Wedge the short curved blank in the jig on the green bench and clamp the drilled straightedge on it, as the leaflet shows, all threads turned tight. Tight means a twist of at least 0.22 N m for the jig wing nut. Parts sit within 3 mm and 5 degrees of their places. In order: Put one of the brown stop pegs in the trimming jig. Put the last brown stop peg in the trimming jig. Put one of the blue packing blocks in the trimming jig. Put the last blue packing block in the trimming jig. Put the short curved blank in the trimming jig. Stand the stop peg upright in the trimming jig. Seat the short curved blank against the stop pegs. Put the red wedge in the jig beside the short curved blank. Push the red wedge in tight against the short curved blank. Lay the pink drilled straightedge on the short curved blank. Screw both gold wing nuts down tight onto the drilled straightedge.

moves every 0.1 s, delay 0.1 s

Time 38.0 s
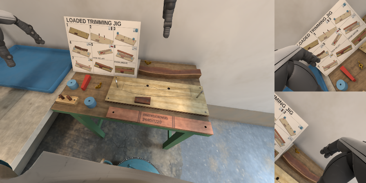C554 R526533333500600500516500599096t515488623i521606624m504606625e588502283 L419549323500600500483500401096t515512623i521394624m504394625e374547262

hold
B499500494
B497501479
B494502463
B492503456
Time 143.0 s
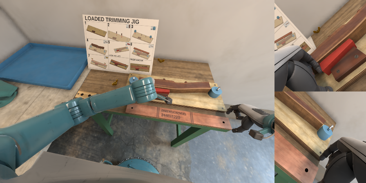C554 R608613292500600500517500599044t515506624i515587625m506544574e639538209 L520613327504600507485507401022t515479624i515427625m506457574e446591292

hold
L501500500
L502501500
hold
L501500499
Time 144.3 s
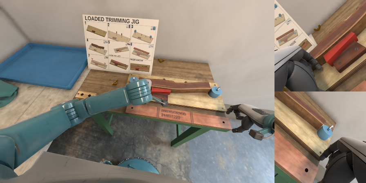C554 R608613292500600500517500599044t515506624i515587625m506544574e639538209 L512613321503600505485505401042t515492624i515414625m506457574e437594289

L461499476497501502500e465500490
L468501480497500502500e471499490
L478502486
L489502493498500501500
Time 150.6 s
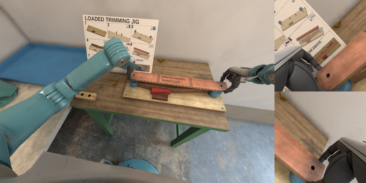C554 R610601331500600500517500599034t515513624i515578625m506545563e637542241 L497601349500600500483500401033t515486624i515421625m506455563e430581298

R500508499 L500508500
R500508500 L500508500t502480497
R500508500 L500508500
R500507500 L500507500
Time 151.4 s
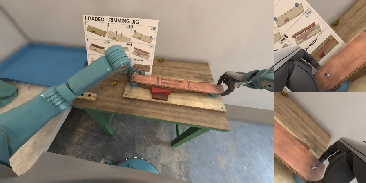C554 R610607331500600500517500599033t515513624i515578625m506545563e637544242 L497605349500600501483501401033t515487624i515422625m506455563e430583297

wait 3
L499505499
L499504499
hold
hold
L500506499
L499508499
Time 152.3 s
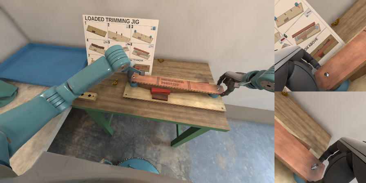C554 R610607331500600500517500599033t515513624i515578625m506545563e637544242 L497606349500600501483501401033t515487624i515422625m506455563e430583297

L499509499
R500501501 L499511499
L499511499
L499511499
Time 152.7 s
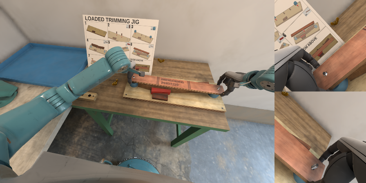C554 R610607331500600500517500599033t515513624i515578625m506545563e637544242 L497609349500600500483500401024t516481624i516428625m506455563e429584296

Lt501482497i501516497
R500501500
hold
Lt502483497
Lt501487498i501512498
Lt500496500i500504500
L500502500t500501500i500499500
Lt500501500
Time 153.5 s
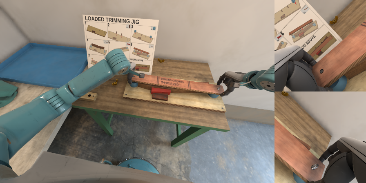C554 R610607331500600500517500599033t515513624i515578625m506545563e637544242 L497609349500600500483500402026t515482624i515427625m506455563e429585296

Lt500501500i500499500
Lt500502500i500499500
Lt500505500i500494500m500500502
Lt500509500i500490500m500501506
Rt502520497 Lt500508500i500490500
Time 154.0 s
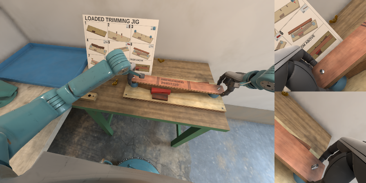C554 R610607331500600500517500599033t515513624i515578625m506545563e637544242 L497609349500600500483500401034t515487624i515421625m506456564e429585296

Lt500506500i500493500m500500506
R500501500t501515498i501485498 Lt500501500i500498500m500500506
Rt500505500i500495500 Lt500504500i500496500
Rt500499500i500501500 Lt500505500i500495500
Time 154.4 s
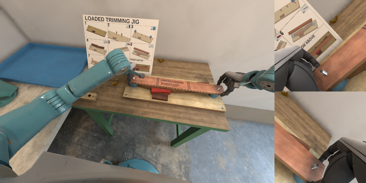C554 R610607331500600500517500599034t515513624i515578625m506545563e637544242 L497609349500600500483500401044t515493624i515413625m506456572e429585296

Rt500499500i500501500 L500500500
Rt500499500i500502500 Lm500500501
Rt500498500i500502500
Rt500495500i500506500m500500502
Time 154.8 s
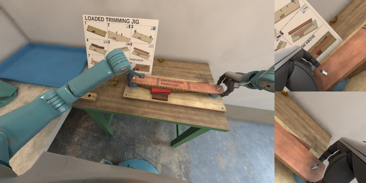C554 R610607330500600500517500599037t515511624i515581626m506545563e637544241 L497609349500600500483500401051t515498624i515408625m506456574e429585296

Rt500490500i500510500m500499506
Ri500509500m500498507
Rm500499507
R500498500t500499500m500500505 L500499500
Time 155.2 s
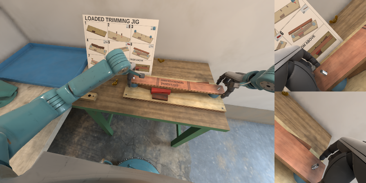C554 R610607330500600500517500599050t515502625i515591626m506543569e637544242 L497609349500600500483500401051t515498624i515408625m506456574e429585296

R500491500m500500504 L500491500
R500482500m500500502 L500482498e500491507
R500477500 L499478489
R500477500 L497478480
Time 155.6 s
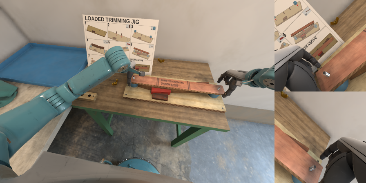C554 R610602330500600500517500599051t515501625i515592626m506543574e637542241 L497604348500600500483500401051t515498624i515408625m506456574e429582297

R500486500 L495481477
R500495500 L496486480
L498493488
hold
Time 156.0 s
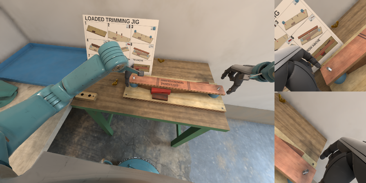C554 R610597331500600500517500599051t515501625i515592626m506543574e637541241 L496597339500600501483501402051t515498624i515408625m506456574e428582297

L500500499
hold
B501500500
B509503500
L500500501 B523508500
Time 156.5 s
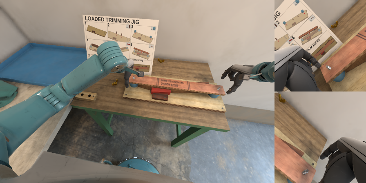C554 R610597331500600500517500599051t515501625i515592626m506543574e637541241 L495597339500600500483500401051t515498624i515408625m506456574e428582298

B537513500
B546516501
B549516501
B544515500
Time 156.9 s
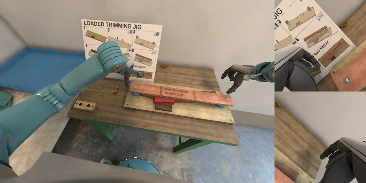C554 R610597330500600500517500599051t515501625i515592626m506543574e637541240 L495597339500600500483500401051t515498624i515408625m506456574e428582297

B534511500
B519506500
hold
hold
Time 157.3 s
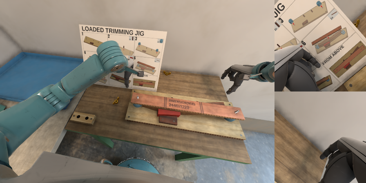C554 R610597330500600500517500599051t515501625i515592626m506543574e637541240 L495597339500600500483500401051t515498624i515408625m506456574e428582297

hold
hold
hold
hold
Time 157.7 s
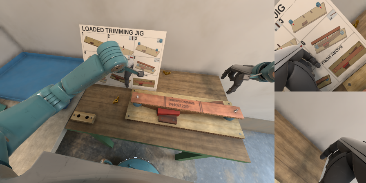C554 R610597330500600500517500599051t515501625i515592626m506543574e637541240 L495597339500600500483500401051t515498624i515408625m506456574e428582297

hold
L500500500
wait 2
R490499507500496499500t500502500i500499500 L498502498500504500500t500497500i500504500
R478500516500492498500t500508500i500493500 L495504495500509500500t500492500i500510500
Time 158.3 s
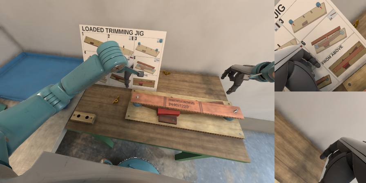C554 R608597332501600500515500599051t515502625i515592626m506543574e637541242 L495597339500600500481500402050t515498624i515409625m506456574e427582297

R465503525500488497500t500511500i500489500 L491505492500514500500t500488500i500513500
R458506530500486496500t500511500i500490500 L489506491500517500500t500488500i500512500
R454508532500484496500t500510500i500491500 L489507490500518500500t500491500i500505500
R454510533500484496500t501504500i501496500e475504542 L489508490500518500500t500498500i500503500
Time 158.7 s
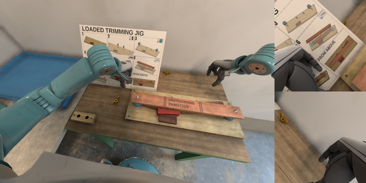C554 R592599343506600500495500600032t515514625i515579626m506543574e630543257 L491600335500600500459500409030t515485624i515423625m506456574e417582293

R454511533501484497500t500498500i500498500e472503540 L489508490500518500500t500498500
R454511532501484497500t500502500i500498500 L489507490500519500500t501500500i500503500
R455512531501484496500t500505499i500492499 L489507489500519500500t501493499i501509499m500500498
R455512532502484496500t500501500i500499500 L489508489499518500500t500498500i500501500m499500500
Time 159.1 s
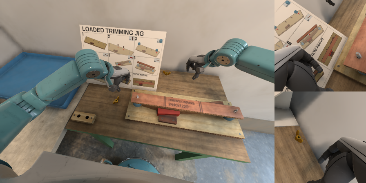C554 R573604357511599502471501596027t515517624i515575625m506543574e616546274 L487603330500600501435500424025t515482624i515427625m506456574e407580288

R455512532502484497500t500501500i500501500 L490508490499518500500i500497500
R457513530502485497500 L489508490500518500500t500502500m500500501
R465512525502487497500 L489508490500519500500t500501500
R474509518502491498500e472503515 L489508490500519500500
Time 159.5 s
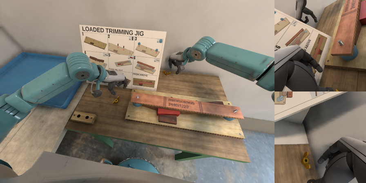C554 R555610370515599507451501587027t515518624i515576626m506543574e599550286 L482606326500600501417500444026t515482624i515424625m506456574e399577283

R486505510501495499500 L490508490499518500500
L490508490499517500500
L491508491500515500500
L494507493500511500500
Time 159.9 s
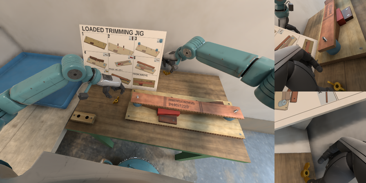C554 R551611372515598509447501585027t515518624i515576626m506543574e595550288 L478610322500600501406500466026t515482624i515424625m506456574e394574280

L497504497500506500500
hold
hold
L500500500
R500501500t500503500i500497500 L500502500t500497500i500502500
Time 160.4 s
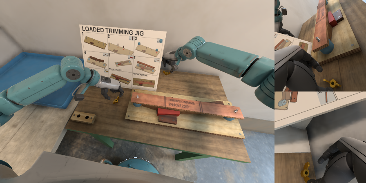C554 R551611372515598509447500585027t515518624i515576626m506543574e595550288 L477611321500600501404500471026t515482624i515424625m506456574e393574279

R500507501t500505500i500495500 L500507500t500495500i500504500
R501513502501499500500t500505500i500495500 L500513500499501500500i500504500
R501517502t500505500i500494500 L500517500t500496500i500504500
R500517501500499501500t500504500i500494500 L501518501t500496500i500504500
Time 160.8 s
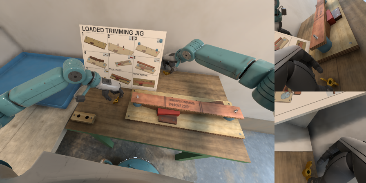C554 R552615373515598510447500585019t515523624i515570626m506543574e594552288 L477615321500600500404500472019t515477624i515428625m506457574e393575278

R500515500t500504500i500494500 L500516500i500504500
R500512500t500504500i500494500 L500512500t500496500i500504500
R500507500t500505500i500494500 L500507500t500496500i500504500
Rt500505500i500494500 L500502500i500504500
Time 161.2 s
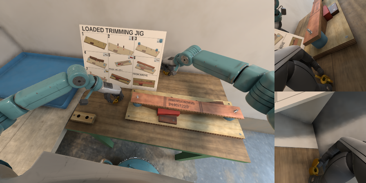C554 R552620373514599509446500584010t515528625i515563626m506543574e593555288 L477621321500600500404500472013t516472624i515433625m506457574e394577277

R500501500t500505500i501494500 Lt500496500i500504500
Rt500501499i500498499 Lt500496500i500504500
Rt500505498i501494497 Lt499496500i500504500
Rt501511497i502489496m500500497 Lt499496500i500504500
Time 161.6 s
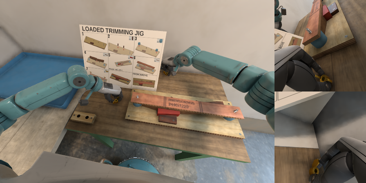C554 R552621373514599509446500584007t515529624i516560625m506543574e593555288 L477621321500600500404500472007t516469624i515437625m506456574e394577277

Rt501514496i502487496 Lt500498499i500502499
Rm500500497 Lt501493498i501507498m500500498
Rt501509498i501492498m500500497 Lt502488496i502511496m500500497
Rt501505499i501496499m500500497 Li502512496m500500497
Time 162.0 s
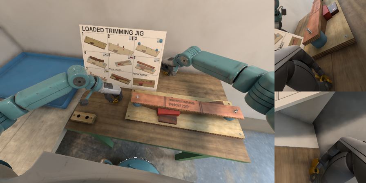C554 R552621373514599509446500584005t515531624i516559625m506544570e593555288 L477621321500600500404500472005t515467624i516438625m506456573e394577277

R501498499m500500497 L501498500t501488496m500500497
R505492494m500500497 L504488500m500500497
R512485486m500500497 L510476500500499500500t501490497i501510497m500500497
R522482474 L523467499500498500500t500494499i500506499m500500497
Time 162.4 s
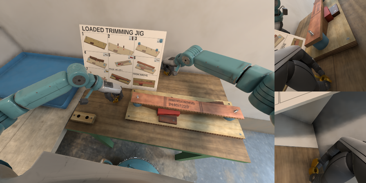C554 R554617370514598510446500584006t515530624i516559626m506544566e598553286 L479616321500600500404500471004t516467624i516439625m506456569e395576279

R531483464500499500500i500494498m500501499 L535463498500497500500t500496499i500504499m500500497
R535485459e548486467 L543464498500497500500i501505499m500500497
R536486457499499500500t501508498i501493498m500501499e545486464 L545468498500497500500
R536486457499499500500t501509497i501492497m500500498e541488461 L539476498500497500500
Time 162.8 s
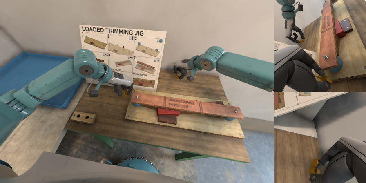C554 R568610354514598510445499584007t515530624i516559625m506545565e617548273 L496601320500600500406500467006t515468624i516438625m507456565e409578291

R536488457499499500500t501510497i501491497m500500498e537490457 L529485499500497500500
R536487457t502511497i502489496e533490454 L516492499
R535488456499499500500t502512497i502488496e529489453
R536489457499498500500
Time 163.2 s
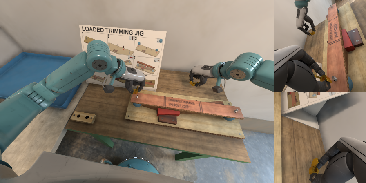C554 R583605336514598511444499583006t516531624i516559625m506545563e632544254 L504597320500600500406500465006t515468624i516438625m507456565e417578296

R536489457
R536488457
R536488457499499500500 L500500500
R536489457
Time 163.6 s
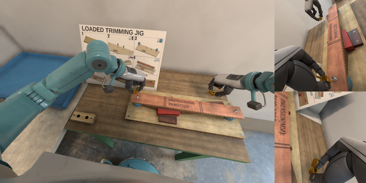C554 R598600317514598511443499582006t516531624i516558625m506545563e639540231 L503597320500600500406500465006t515468624i516438625m507456565e417578296

R535491459500499500500
R529493466500499500500
R522496475
R512498486
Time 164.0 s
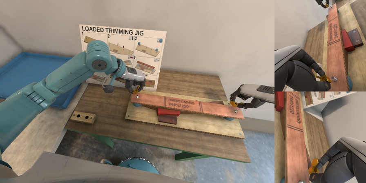C554 R610597303514598511442499581006t516531624i516558625m506545563e640538212 L504597320500600500406500465006t515468624i516438625m507456565e417578296

Rt500508498i501493498
Rt500505499i500496499
Rm500500501
hold
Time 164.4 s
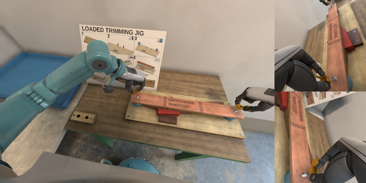C554 R611597302514598511442500581007t516530624i516559625m506545563e640537210 L503597320500600500406500465006t515468624i516438625m507456565e417578296

R501502500 L501501499
R502504499 L502502498
R502506498 L503503497
R502505498 L502502496
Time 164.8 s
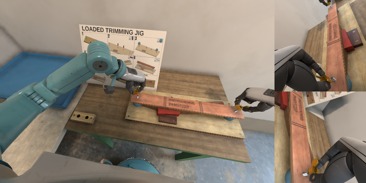C554 R612598301514598511442500581007t516530624i516559626m507545564e639537210 L504597319500600500406500465006t515468624i516438625m507456565e417578296

R501505499 L502502496t501495499
R500505500 L502503497
R500505500 L502503497
R500504500 L502503497
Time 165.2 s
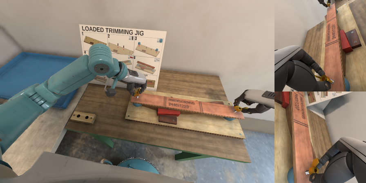C554 R612600301514598510442500581006t516531624i516559626m507545564e639538210 L505598318500600500406500465006t516468624i516438625m507456565e418579296

R500504500 L501503498
R500504500 L501504500
R500504500 L500505500
R500504500 L500505500
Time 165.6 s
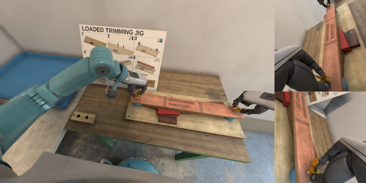C554 R612602301514598511442500581006t516531624i516559625m507545564e640538210 L506600317500600500406500465006t516468624i516438625m507456565e418580295

R500503500 L500504500
L500504500
Rt501507498i501494498m500500501 L500505500
Rt501508498i501493498m499500500 L500505501
